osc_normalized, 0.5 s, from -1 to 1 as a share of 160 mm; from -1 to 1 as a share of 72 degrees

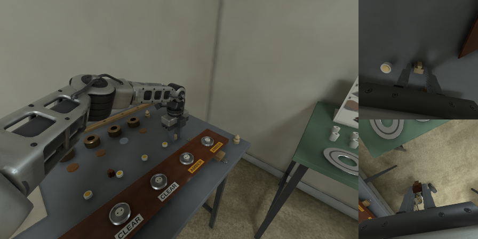R 495 -331 1017, 0 0 -100, -50 -87 0, 19. L 593 262 816, 0 0 -100, 93 -36 0, 34. Base. Head 24 33. Camera 121 36 1247, 77 34 -54, 41 -91 0

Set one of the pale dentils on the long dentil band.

[0.000, 0.000, 0.000, 0.000, 0.000, 0.000, 1.00, -0.001, -0.001, 0.013, 0.000, 0.000, 0.000, 1.00, 0.000, 0.000, 0.000, 0.000, 0.000]
